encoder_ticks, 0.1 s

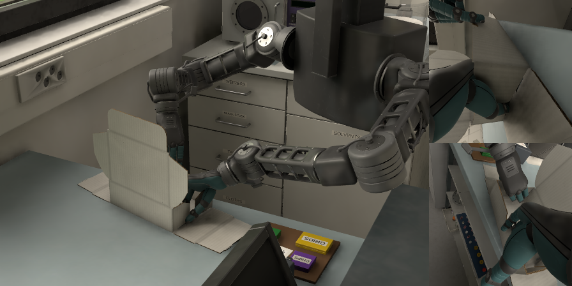R joints 27 56 -26 123 75 -83 -17, 435 -224 67, -7 -13 -99, 46 87 -14, 66, tips 16 -12 123, 15 94 126, 6 44 74, -10 40 66. L joints 81 26 -108 111 11 -51 30, 535 -44 17, 71 14 -69, -25 97 -6, 0, tips 16 -36 125, 20 -49 123, 4 -51 124, -12 -50 121. Torso joints 271. Base. Camera 1294 1048 859, -55 -71 -43, -79 62 -1
2356,2685,1752,3445,2905,1108,1856,66,16,-12,123,15,94,126,6,44,74,-10,40,66,2974,2347,818,3308,2172,1466,2394,0,16,-36,125,20,-49,123,4,-51,124,-12,-50,121,271,0,0,2048

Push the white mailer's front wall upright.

2353,2686,1753,3450,2906,1108,1861,67,16,-11,123,16,95,125,6,44,74,-10,40,66,2940,2342,800,3300,2105,1437,2408,0,16,-52,119,20,-45,122,4,-50,123,-12,-49,120,270,0,0,2048
